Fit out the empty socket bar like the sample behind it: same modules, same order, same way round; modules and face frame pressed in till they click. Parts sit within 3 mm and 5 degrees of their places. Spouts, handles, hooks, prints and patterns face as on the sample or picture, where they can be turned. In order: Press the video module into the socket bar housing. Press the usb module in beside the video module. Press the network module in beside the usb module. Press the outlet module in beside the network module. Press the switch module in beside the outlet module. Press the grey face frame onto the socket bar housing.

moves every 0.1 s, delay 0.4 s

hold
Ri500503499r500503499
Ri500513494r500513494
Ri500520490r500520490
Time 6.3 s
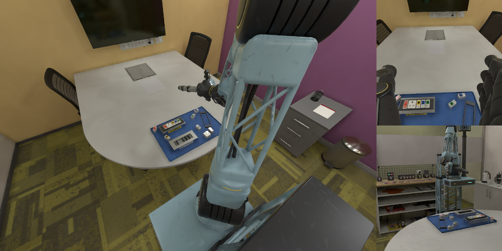C548 R508619442451531582587506550152t500408676i530590678m500590678r470590678e532507315

Ri500528483r500528483
Ri500522485r500522485
Ri500512491r500512491
Ri500506494r500506494
hold
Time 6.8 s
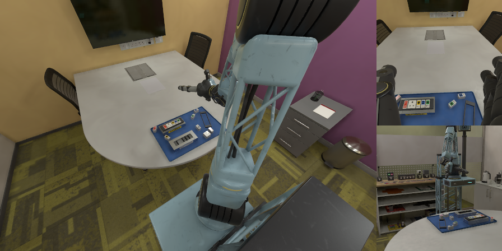C548 R508619442451531582587506550152t500408676i530605671m500590678r470605671e532507315

hold
R500504502499500499500t500504500m500497500
R500509504498499496500t500507500m500493500
R500516508497499493500t500510500m500490500
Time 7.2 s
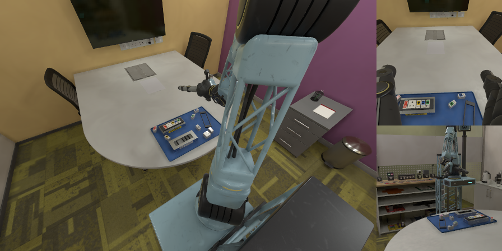C548 R508619442451531582587506550152t500407676i530621660m500590678r470621660e532507315

R501522510496498491500t500510500m500490500
R500527511496498490500t500510499m500490499
R501528511497498490500t500508499m500490499
R501528511497498490500t500507500m500489500
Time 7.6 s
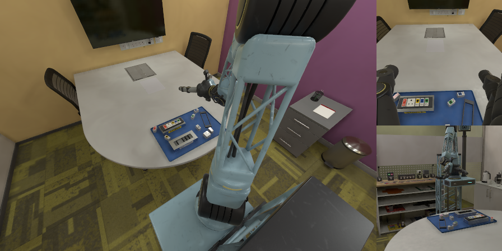C548 R509621443452534581586504550149t500413676i530619662m500585679r470619662e532507316

R500528511497498490500t500506500m500489500
R500528511498498490500t500507500m500489500
R500528511499498490500t500507500m500489500
R500528510499498490500t500508500m500489500
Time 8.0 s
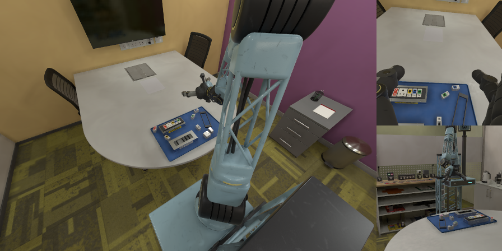C548 R509632448455544578585494553124t500424676i530619662m500571678r470619662e532509324

R501528511499498490500t500508499m500489500
R501528511499498490500t500509500m500488500
R500528511500498490500t500509500m500488500
R500528511499498490500t500509500m500488500
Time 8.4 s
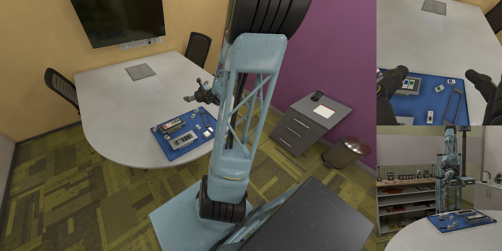C548 R509644452459552575581484556104t500431676i530619662m500558678r470619662e532513333

R500528511499498490500t500509500m500488500e494512522
R500527511498498490500t500509500m500488500
R500528511497498490500t500509500m500488500
R500528511496498490500t500511500m500489500
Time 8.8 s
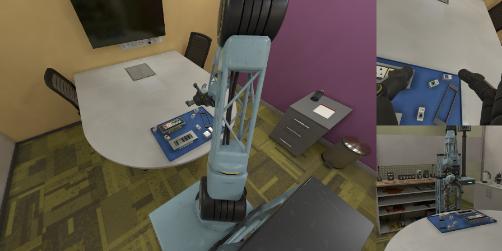C548 R509655457464558573577473559081t500440676i530619662m500544678r470619662e530517343

R501527511496498490500t500512500m500495500
R500527511495498490500t500512500m500496500
R500527512494498490500t500512500
R500528512493498490500t500512500
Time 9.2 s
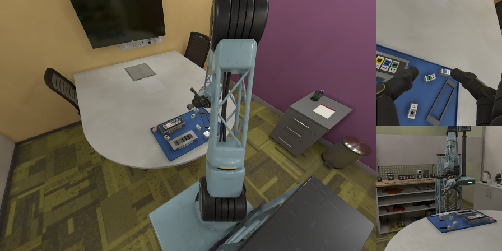C548 R509666461469564571571466562060t500449676i530619662m500532678r470619662e526522353

R500528511491498491500t500505500e502515520
R499523509491498492500t500508498i500504497m500487496r500504497
R501514507492499494500t500502500i500506495m500499500r500506495
R500510504493499496500t500505500m500502501
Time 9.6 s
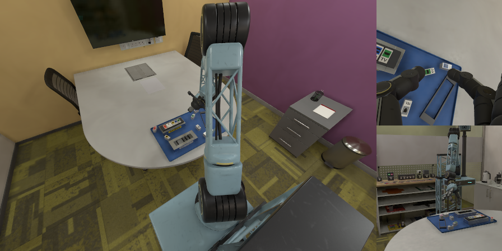C548 R510679466477573564563461567038t500463676i530619662m500525678r470619662e522528361

R500508504493499497500t500508498i500501499m500494498r500501499
R501508504493499497500t500503500i500501499m500503501r500501499
R501507505494499497500
R500507505493499497500
